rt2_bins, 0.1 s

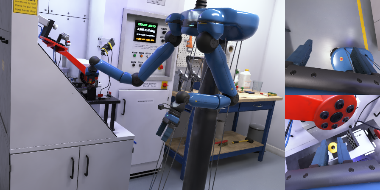R 548 -580 1089, -1 -71 -71, -100 1 0, 24. L 273 241 964, 42 6 -90, -12 -99 -12, 94. Base. Camera 823 1468 1457, -32 -92 -21, -95 30 11

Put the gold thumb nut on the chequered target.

0 128 128 127 128 128 126 254 128 128 128 128 128 128 0 128 128 128
